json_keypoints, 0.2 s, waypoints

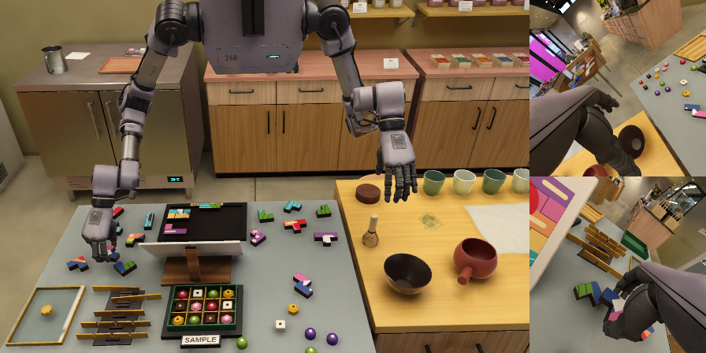R 348 -455 54, 0 -1 -100, 98 -18 0, 45, tips 15 15 124, 23 76 125, 5 75 125, -12 43 56, -28 40 51. L 419 321 311, 0 1 -100, -100 0 0, 96, tips 15 12 123, 26 -105 124, 5 -106 125, -16 -106 122, -40 -102 103. Base. Camera 1284 -36 953, -82 4 -57, 6 100 -1
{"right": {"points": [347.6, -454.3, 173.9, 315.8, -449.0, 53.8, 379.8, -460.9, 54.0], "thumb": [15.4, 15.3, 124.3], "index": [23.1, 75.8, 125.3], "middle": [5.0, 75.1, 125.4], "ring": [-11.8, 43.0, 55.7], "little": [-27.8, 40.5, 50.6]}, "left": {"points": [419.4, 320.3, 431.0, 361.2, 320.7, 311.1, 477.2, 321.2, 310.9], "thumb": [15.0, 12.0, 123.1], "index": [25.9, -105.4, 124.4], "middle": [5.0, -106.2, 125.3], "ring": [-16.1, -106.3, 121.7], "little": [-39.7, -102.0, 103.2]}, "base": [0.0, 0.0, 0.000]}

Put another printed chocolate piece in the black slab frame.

{"right": {"points": [350.0, -452.3, 174.1, 325.2, -448.3, 54.1, 375.5, -457.1, 54.2], "thumb": [16.2, 25.5, 123.2], "index": [23.2, 70.6, 124.6], "middle": [5.0, 69.8, 123.6], "ring": [-11.6, 42.1, 55.6], "little": [-27.4, 39.6, 51.5]}, "left": {"points": [418.7, 321.3, 430.9, 361.0, 320.1, 310.7, 477.0, 321.5, 311.1]}}
